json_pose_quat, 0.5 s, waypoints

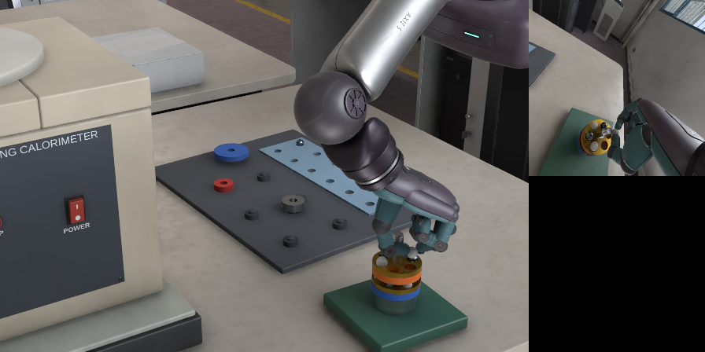R 489 399 99, 0 0 -100, -96 27 0, 3, tips 18 33 107, 20 57 108, 6 45 63, -10 43 56, -22 41 51. Base. Camera 1063 1105 631, -42 -80 -43, -88 47 -1
{"arm": {"position": [0.489, 0.399, 0.099], "rotation": [0.001, 0.606, -0.795, -0.002], "gripper": 0.003, "thumb": [0.018, 0.033, 0.107], "index": [0.020, 0.057, 0.108], "middle": [0.006, 0.045, 0.063], "ring": [-0.010, 0.043, 0.056], "little": [-0.022, 0.041, 0.051]}, "base": [0.000, 0.000, 0.000]}

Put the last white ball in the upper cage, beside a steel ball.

{"arm": {"position": [0.489, 0.397, 0.081], "gripper": 0.000, "thumb": [0.019, 0.037, 0.105], "index": [0.020, 0.052, 0.105], "middle": [0.006, 0.045, 0.062], "ring": [-0.010, 0.044, 0.056], "little": [-0.021, 0.041, 0.052]}}
